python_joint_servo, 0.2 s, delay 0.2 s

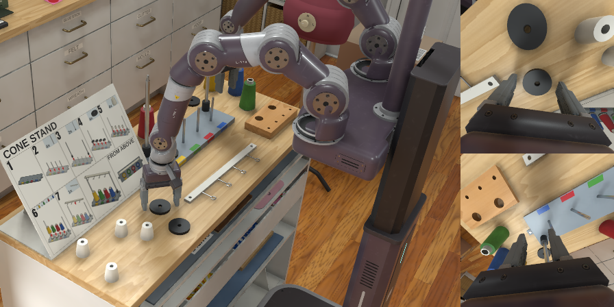R joints -9 39 33 74 0 33 28, 502 -121 127, 1 0 -100, 32 95 0, 44. L joints 24 53 37 76 -1 14 -64, 415 350 1, 0 1 -100, 65 76 1, 80. Torso joints 875. Base. Camera -371 1495 1188, 37 -72 -59, -85 -51 9
right.servo_j([-0.153, 0.683, 0.574, 1.297, -0.005, 0.573, 0.480])
right.gripper.move(0.044)
left.servo_j([0.423, 0.923, 0.648, 1.320, -0.022, 0.244, -1.111])
left.gripper.move(0.080)
torso.move(0.875)
base.move(0.000, 0.000, 0.000)

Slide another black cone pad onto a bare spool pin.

left.servo_j([0.425, 0.940, 0.649, 1.309, -0.023, 0.234, -1.111])
